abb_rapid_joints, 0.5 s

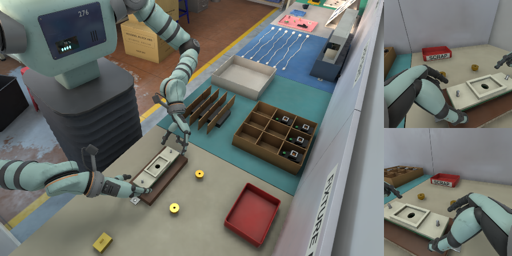R joints 21 40 -26 101 78 -51 46, 479 -127 62, -11 69 -71, 99 15 0, 46, tips 13 -1 104, 13 79 105, 6 36 62. L joints 32 42 -54 113 26 -53 115, 455 41 59, 9 -70 -71, -99 -13 0, 47, tips 13 1 105, 13 -80 105, 5 -37 62. Torso joints 275. Base. Camera 817 -309 657, -45 55 -71, 75 66 3
T_ROB_R: MoveAbsJ [21.5,40.0,-26.0,101.4,78.1,-51.4,45.9], vmax, fine, tool0;
T_ROB_R: g_MoveTo 46.1;
T_ROB_R: Set_thumb [12.8,-1.0,104.3];
T_ROB_R: Set_index [12.6,79.3,105.5];
T_ROB_R: Set_middle [5.6,36.2,62.1];
T_ROB_L: MoveAbsJ [32.1,41.9,-53.7,113.3,25.7,-52.7,115.2], vmax, fine, tool0;
T_ROB_L: g_MoveTo 46.8;
T_ROB_L: Set_thumb [12.5,1.2,104.6];
T_ROB_L: Set_index [12.8,-79.8,105.3];
T_ROB_L: Set_middle [5.1,-36.6,62.4];
Set_torso [275.1];
Set_base [0.0,0.0,0.0];

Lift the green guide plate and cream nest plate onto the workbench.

T_ROB_R: MoveAbsJ [20.7,39.0,-26.1,101.3,76.1,-50.7,46.6], vmax, fine, tool0;
T_ROB_R: g_MoveTo 43.9;
T_ROB_R: Set_thumb [12.8,2.0,104.3];
T_ROB_R: Set_index [12.6,77.3,105.5];
T_ROB_R: Set_middle [5.7,36.2,62.2];
T_ROB_L: MoveAbsJ [31.5,41.3,-53.8,112.5,24.5,-51.6,114.9], vmax, fine, tool0;
T_ROB_L: g_MoveTo 44.8;
T_ROB_L: Set_thumb [12.5,-0.8,104.6];
T_ROB_L: Set_index [12.8,-76.8,105.3];
T_ROB_L: Set_middle [5.1,-36.8,61.9];
Set_base [-0.1,0.0,0.0];
